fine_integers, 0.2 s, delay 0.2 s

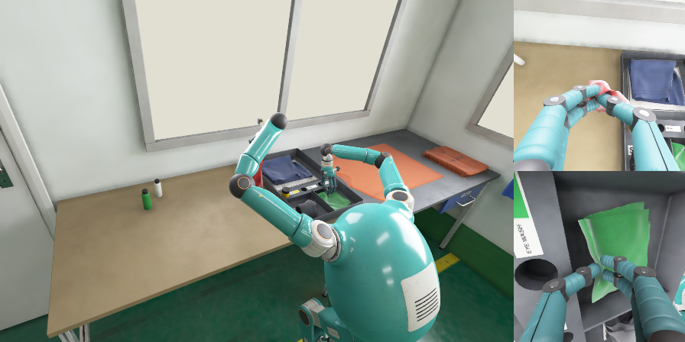R 456 -190 835, -36 0 -93, -93 1 36, 0, tips 0 -6 143, 12 9 146, -12 9 145. L 604 207 1118, 61 0 -79, 1 -100 0, 0, tips 0 5 142, 12 -7 144, -12 -6 144. Base. Camera -354 797 1727, 70 -45 -55, -49 -87 8
45602,-18996,83506,20145,-20265,-3828,0,0,-648,14288,1151,908,14565,-1152,867,14489,60425,20663,111809,29701,112,10182,0,0,509,14199,1152,-682,14412,-1152,-619,14431,0,0,0

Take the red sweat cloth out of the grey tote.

45908,-18971,83694,20461,-20662,-3336,1997,0,-2138,14598,1151,1832,14626,-1152,1720,14690,60434,20680,111804,29705,113,10183,0,0,-1003,13318,1151,520,13841,-1151,605,13834,6,5,0
